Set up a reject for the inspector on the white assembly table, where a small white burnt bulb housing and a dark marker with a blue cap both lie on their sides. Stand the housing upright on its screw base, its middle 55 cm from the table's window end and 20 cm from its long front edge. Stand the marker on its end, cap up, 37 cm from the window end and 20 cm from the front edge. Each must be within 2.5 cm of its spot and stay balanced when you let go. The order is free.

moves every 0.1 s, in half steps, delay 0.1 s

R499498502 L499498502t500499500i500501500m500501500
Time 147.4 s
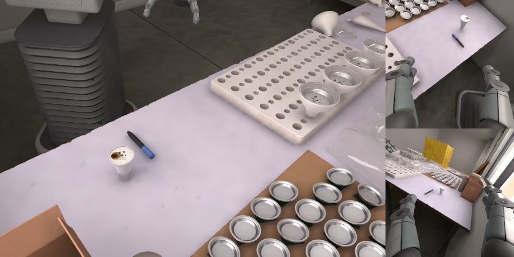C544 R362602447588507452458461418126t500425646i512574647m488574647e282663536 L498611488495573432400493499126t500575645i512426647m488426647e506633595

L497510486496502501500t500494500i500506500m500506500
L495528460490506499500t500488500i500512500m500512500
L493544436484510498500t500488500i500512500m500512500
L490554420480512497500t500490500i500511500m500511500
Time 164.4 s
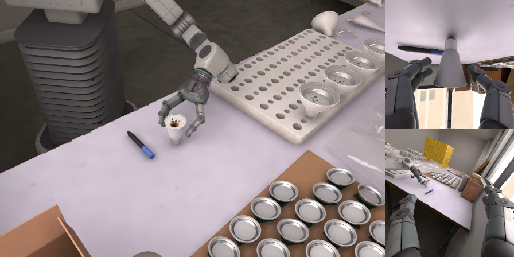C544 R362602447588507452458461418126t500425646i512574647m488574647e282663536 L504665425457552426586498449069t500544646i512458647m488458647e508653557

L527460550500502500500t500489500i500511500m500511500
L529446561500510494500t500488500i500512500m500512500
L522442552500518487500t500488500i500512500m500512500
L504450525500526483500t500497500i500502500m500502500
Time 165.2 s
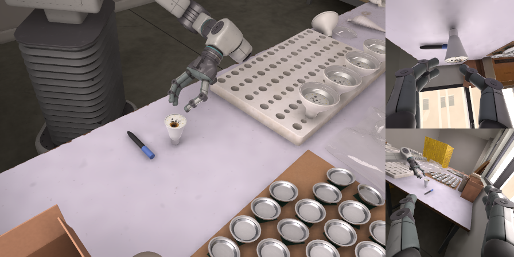C544 R362602447588507452458461418126t500425646i512574647m488574647e282663536 L507651434449561439567485428038t500528645i512472647m488472646e516643558

L475478480502534477500t500497500m500502500
L477478481501532479500t500494498i500505499m500504499
L475478480499532478500t500501500i500501500m500501500
L474480482499532478500
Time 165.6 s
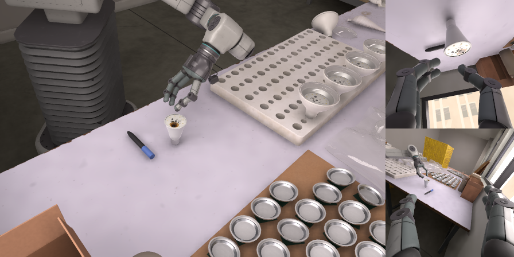C544 R362602447588507452458461418126t500425646i512574647m488574647e282663536 L502647430447570453545476414031t500523644i512475646m488475646e524634548

L473480482501534479500m500499501e521450446
L474482482501532479500t500502501
L473482482500532477500
L472486484500532477500
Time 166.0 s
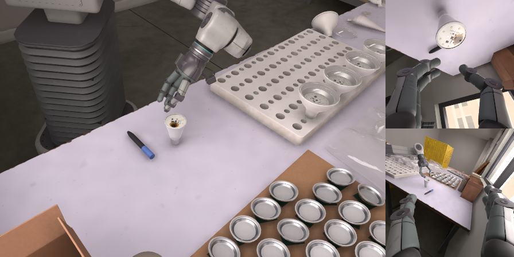C544 R362602447588507452458461418126t500425646i512574647m488574647e282663536 L497644425448579466519472406035t500527645i512475646m488474647e529623538

L474488484501532479500
L474492484501532479500
L471494485502532477500
L469496485502532477500
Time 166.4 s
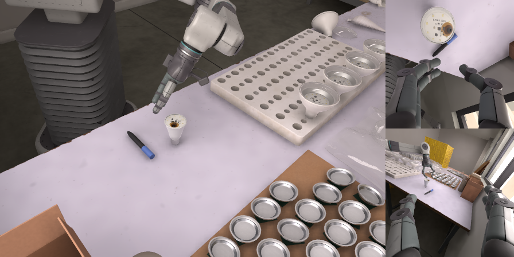C544 R362602447588507452458461418126t500425646i512574647m488574647e282663537 L492643422455587479491472404035t500527646i512475646m488474647e530613527

L469498485500532477500
L467502486500532477500
L467506486502530477500
L466508488502530477500
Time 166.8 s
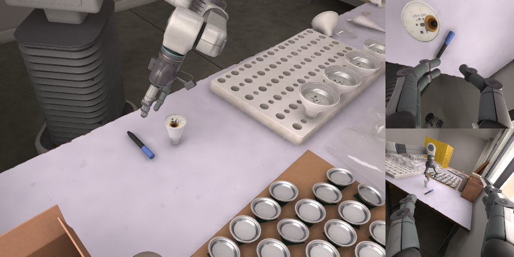C544 R362602447588507452458461418126t500425646i512574647m488574647e282663536 L486644418467594489465476409035t500527646i512475646m488474647e525616515

L466512488500532477500
L466514488500530477500
L468518489502530477500
L472532490502530477500
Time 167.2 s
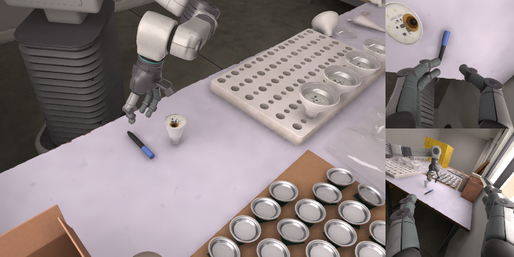C544 R362602447588507452458461418126t500425646i512574647m488574647e282663537 L479648415481598496442485420035t500527646i512475646m488474647e519617505

L481550493502530477500
L499572497501526479500
L514584503502520484500
L519574507501512490500
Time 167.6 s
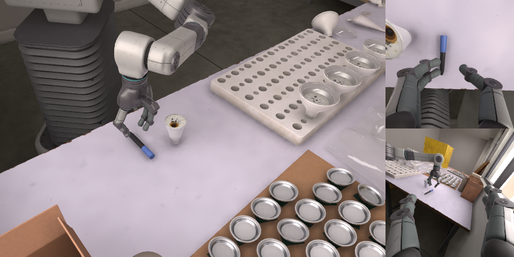C544 R362602447588507452458461418126t500425646i512574647m488574647e282663537 L477660414496600500425497433035t500527646i512475646m488474647e515619500

L515550505499506496500
L509524503
L503510503
hold
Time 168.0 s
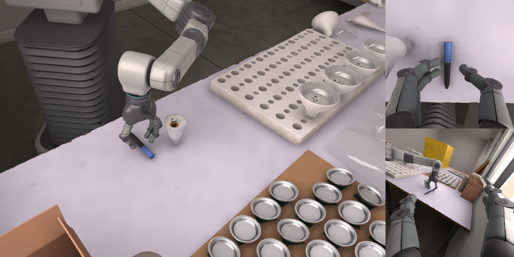C544 R362602447588507452458461418126t500425646i512574647m488574647e282663537 L480670415499600500423500437035t500527646i512475646m488474647e516621502

L499498502
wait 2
L499496502t500499500
L502500501t500496499i500502500m500503499
L504502499t500499500i500501500m500501500
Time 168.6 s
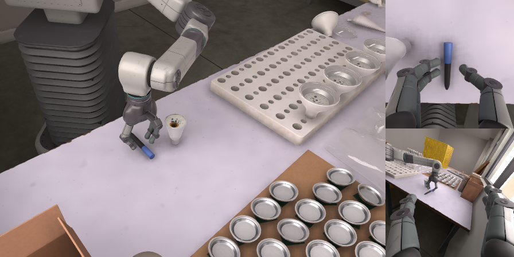C544 R362602447588507452458461418126t500425646i512574647m488574647e282663537 L480671415499600500423499437035t500527646i512475646m488474647e516621502

L504504499501500498500
L505504498
L505504498
L505504498
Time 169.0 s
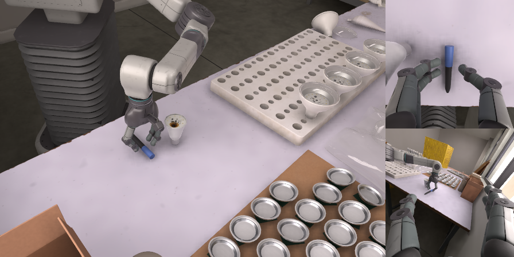C544 R362602447588507452458461418126t500425646i512574647m488574647e282663537 L482672414500600500423500437033t500526646i512476646m488475647e516622502

L504504499
L505504498
L503504497
L504504495
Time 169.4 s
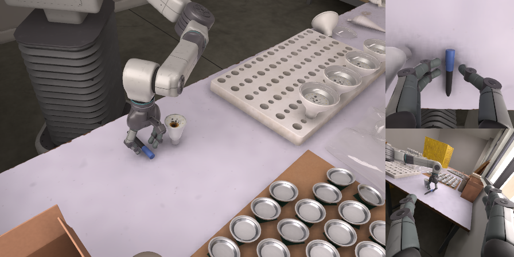C544 R362602447588507452458461418126t500425646i512574647m488574647e282663537 L483674413500600500423500437033t500526646i512476646m488475647e515622501

L504502495
L506502496
L503502497
L503504497
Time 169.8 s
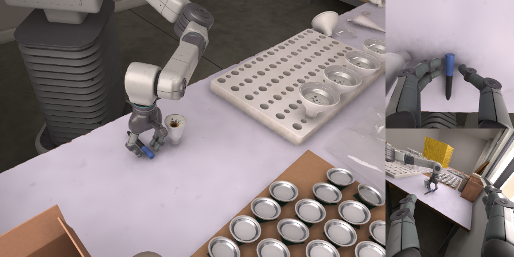C544 R362602447588507452458461418126t500425646i512574647m488574647e282663537 L484676412500600500423500437033t500526646i512476646m488475647e515622501

L503506499
L502506501
L499508502
L499496502
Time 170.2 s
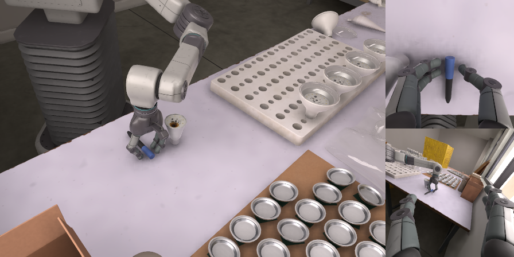C544 R362602447588507452458461418126t500425646i512574647m488574647e282663537 L485677411500600500423500437033t500526645i512476646m488475646e514622500

hold
hold
hold
hold
hold
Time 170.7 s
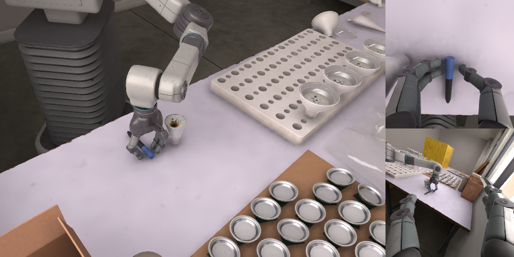C544 R362602447588507452458461418126t500425646i512574647m488574647e282663536 L485677411500600500423500437033t500526646i512476646m488475647e514622500

Lt500495500i500504500m500504500
Lm500505500
Lt500495500i500504500m500505500
Lt500495500i500504500m500505500
Lt500495500i500504500m500505500
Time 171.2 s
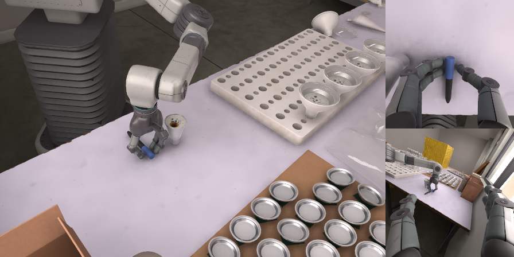C544 R362602447588507452458461418126t500425646i512574647m488574647e282663537 L485677411500600500423500437025t500521646i512479646m488479647e514622500

Lt500495500i500504500m500505500
Lt500495500i500504500m500505500
Lt500495500i500504500m500505500
Lt500500499i500501501m500500499
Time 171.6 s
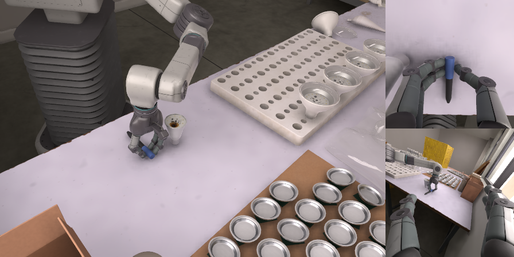C544 R362602447588507452458461418126t500425646i512574647m488574647e282663537 L485677411500600500423500437016t500517646i512483646m488484647e514622500

Lt500496498i500501499m500503498
Lt500495497i500502498m500504498
Lt500495498
Li500503499
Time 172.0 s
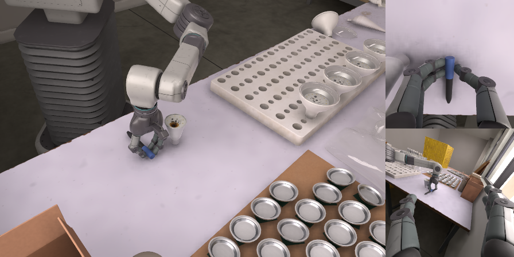C544 R362602447588507452458461418126t500425646i512574647m488574647e282663537 L485677411500600500423500437015t500516645i512484646m488484646e514622500

Lt500496499
hold
L494486498
L483458490498500499500
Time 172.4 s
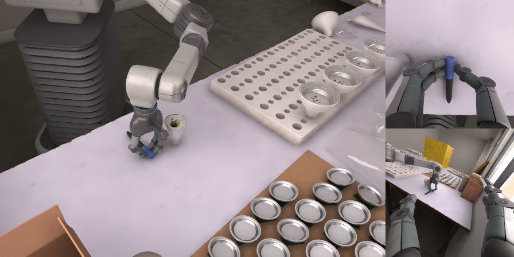C544 R362602447588507452458461418126t500425646i512574647m488574647e282663537 L485677411500600500423500437014t500516645i512484646m488485646e514622500

L474436482493504502500
L475432480483510507500
L481444483473514511500
L488460487468516512500
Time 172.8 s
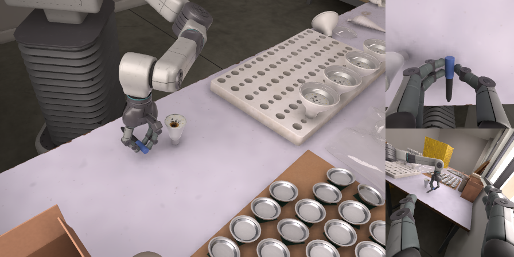C544 R362602447588507452458461418126t500425646i512574647m488574647e282663537 L481667407498600494421495439014t500516645i512484646m488485646e514620499

L493472491468518512500
L494476492467518514500
L496478494466518513500
L496480494466518511500
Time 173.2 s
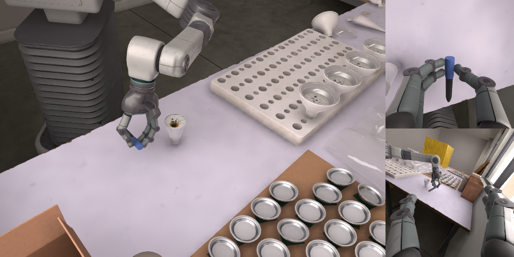C544 R362602447588507452458461418126t500425646i512574647m488574647e282663537 L479660404487595472415475453014t500516645i512484646m488485646e520619507

L494478494467518509500
L493478491465516509500
L492480493464514506500
L491482495463514502500
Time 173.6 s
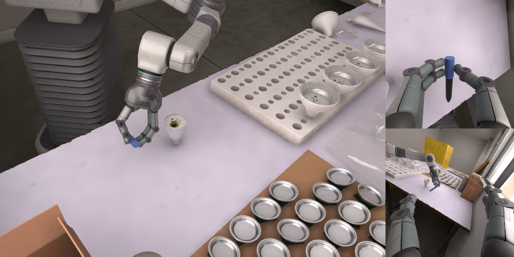C544 R362602447588507452458461418126t500425646i512574647m488574647e282663537 L477656401476585452413459473014t500516645i512484646m488485646e526617516

L491482495464514500500
L489482494463512497500
L489484494462510495500
L487486495462508493500
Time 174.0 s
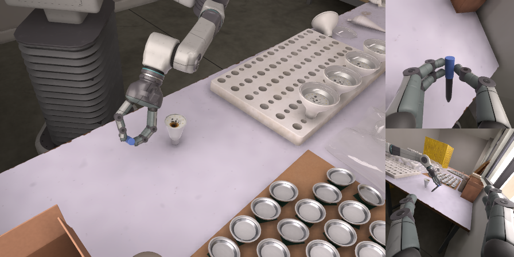C544 R362602447588507452458461418126t500425646i512574647m488574647e282663536 L475652399470569434411455493014t500516645i512484646m488485646e529613525

L487488495463508491500
L487488495464506489500e502506513
L487488495464504489500
L487488495462502487500
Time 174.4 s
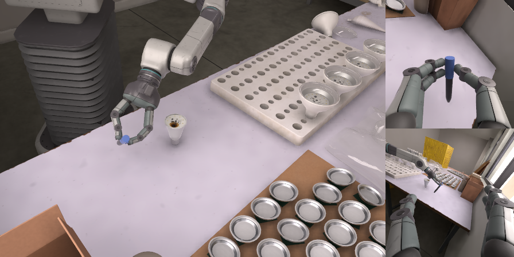C544 R362602447588507452458461418126t500425646i512574647m488574647e282663536 L473650397470551420408461510014t500516645i512484646m488485646e531611529

L486488497462502487500
L486490497462502487500
L486492497463502485500
L488494498465502485500
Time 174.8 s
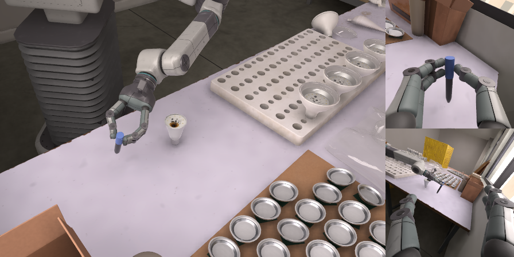C544 R362602447588507452458461418126t500425646i512574647m488574647e282663536 L470648396472530409406474521014t500516645i512484646m488485646e530617532

L489500496466502483500e459590519
L491512497466500482500
L494522500472500484500
L497524501478500486500
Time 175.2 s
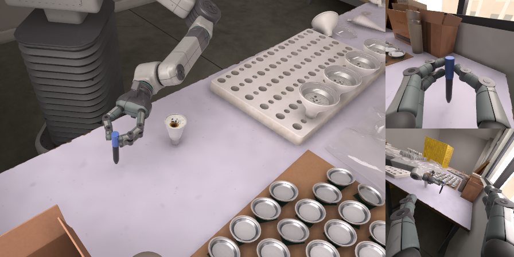C544 R362602447588507452458461418126t500425646i512574647m488574647e282663536 L468648394473510404404492526014t500516645i512484646m488485646e522635537

L499522502485500488500
hold
hold
hold
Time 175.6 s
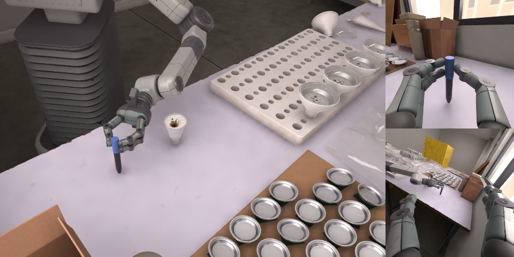C544 R362602447588507452458461418126t500425646i512574647m488574647e282663536 L468653394473501404404502527014t500516645i512484646m488485646e518641539

hold
L497498501
hold
L497500501
L497500501501500498500
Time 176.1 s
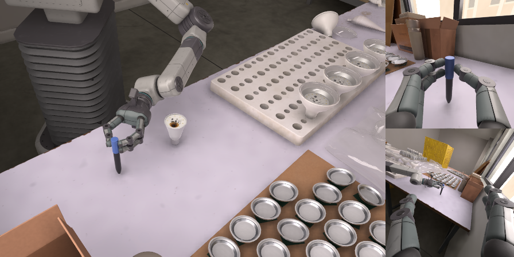C544 R362602447588507452458461418126t500425646i512574647m488574647e282663537 L468653394473501404404502527014t500516645i512484646m488485646e518641538

L497502501
L499500502
L499502504
L499502504
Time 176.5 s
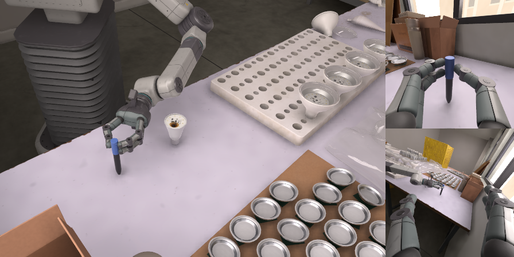C544 R362602447588507452458461418126t500425646i512574647m488574647e282663537 L468654394473502404404503527014t500516645i512484646m488485646e518642538

L499502502
L499502502
L499496502
hold
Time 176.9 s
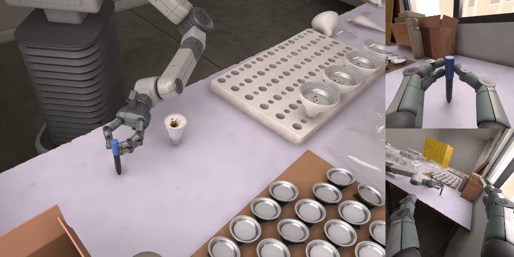C544 R362602447588507452458461418126t500425646i512574647m488574647e282663536 L468655394473502404404503527014t500516645i512484646m488485646e518642538

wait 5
L499498502
hold
hold
Lt500497499m500502499
Lt500499500i500501500m500501500
Lt500501500i500499500m500499500
Lt500501500i500498500m500499500
Lt500502500i500498500m500498500
Lt500503500i500497500m500497500
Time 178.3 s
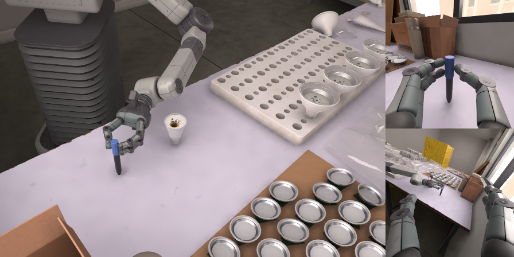C544 R362602447588507452458461418126t500425646i512574647m488574647e282663536 L468655394473502404404503527017t500517646i512482646m488483647e518642538

Lt500507500i500494500m500494500
Lt500507500i500494500m500493500
Li500496500
hold
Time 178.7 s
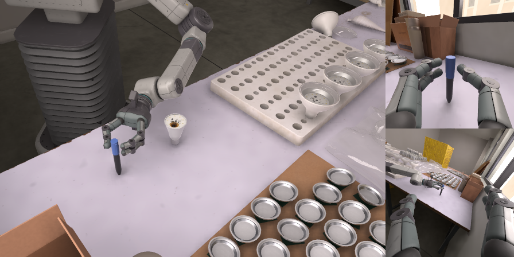C544 R362602447588507452458461418126t500425646i512574647m488574647e282663536 L468655394473502404404503527029t500524646i512477646m488478647e518642538

hold
hold
hold
L506486532t500503500i500497500m500498500
L516472563503500499500t500508500i500492500m500492500
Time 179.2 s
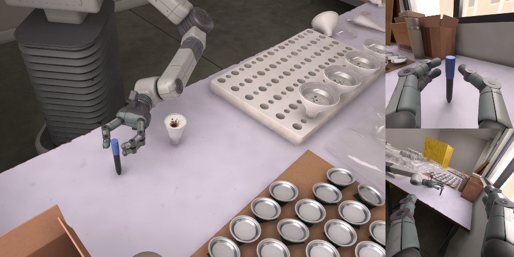C544 R362602447588507452458461418126t500425646i512574647m488574647e282663536 L468654394473502404404503527032t500525646i512476646m488476647e518642538

L519448577507500498500t500510500i500490500m500490500e530462566
L518430568511500498500m500492500e532450554
L512430549514500497500
L504442529512500496500
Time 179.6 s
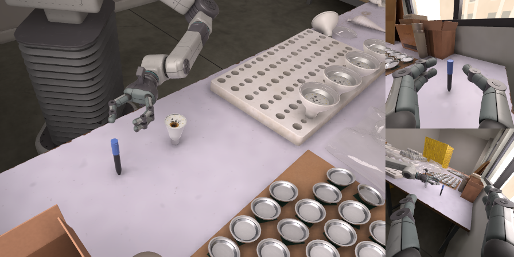C544 R362602448588507452458461418126t500425646i512574647m488574647e282663536 L472644409473509404404502527051t500535646i512467646m488467647e523635551

L502468513508500496500
L501484504
hold
hold
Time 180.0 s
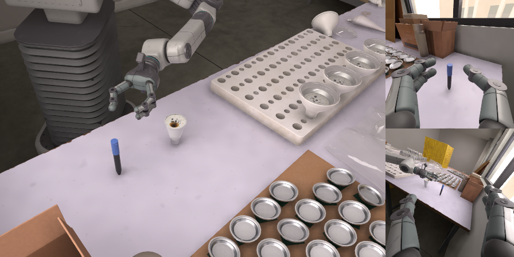C544 R362602447588507452458461418126t500425646i512574647m488574647e282663536 L473639411474514405404503527052t500535646i512466646m488466647e526628553

hold
hold
hold
hold
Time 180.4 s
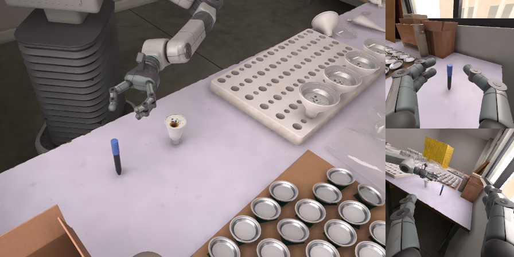C544 R362602447588507452458461418126t500425646i512574647m488574647e282663536 L473639411474514405404503527052t500535646i512466646m488466647e526628553

hold
hold
hold
hold
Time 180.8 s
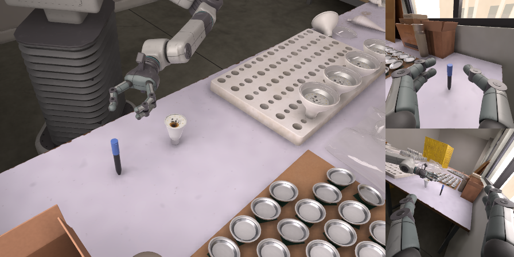C544 R362602447588507452458461418126t500425646i512574647m488574647e282663536 L473639411474514405404503527052t500535646i512466646m488466647e526628553

done
